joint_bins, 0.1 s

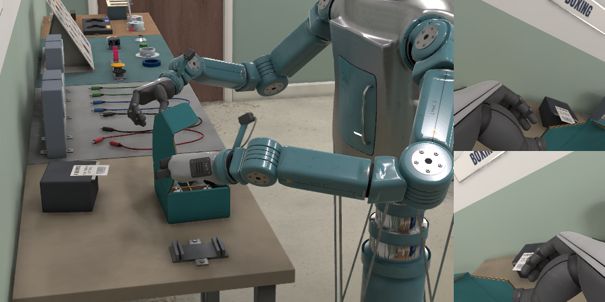R joints 35 36 -22 98 72 -42 45, 592 -149 158, 10 90 -42, 99 -11 0, 22, tips 15 28 124, 21 65 125, 4 65 125. L joints 46 48 -41 93 93 -30 36, 597 164 157, 6 -90 -42, -100 -6 -1, 22, tips 15 -28 125, 21 -65 125, 4 -65 125. Torso joints 259. Base. Camera 880 1497 724, -26 -90 -36, -96 28 0

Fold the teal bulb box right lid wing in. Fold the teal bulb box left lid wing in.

128 127 127 129 126 128 129 58 128 128 128 128 128 128 128 128 128 128 127 127 129 125 129 131 60 128 128 128 128 128 128 128 128 128 128 128 128 128
